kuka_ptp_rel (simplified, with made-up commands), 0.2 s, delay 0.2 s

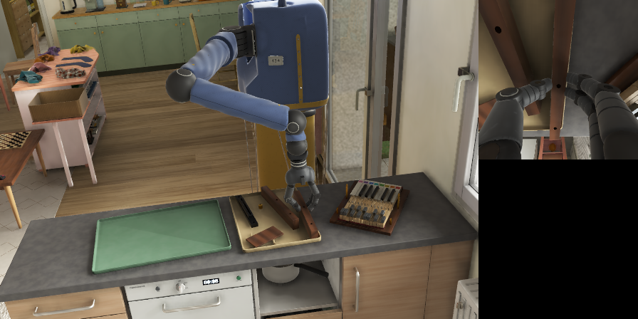R joints 91 24 -109 103 -68 -3 72, 709 -17 56, 0 7 -100, -11 99 7, 19, tips 0 -21 176, 15 21 178, -15 21 178. Torso joints 852. Base. Camera 2379 -223 1131, -89 -1 -45, 3 100 -8

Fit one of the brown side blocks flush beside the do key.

PTP_REL {A1 1.51, A2 0.27, A3 0.40, A4 0.92, A5 -0.71, A6 1.27, A7 0.73}
GRIP(4.7)
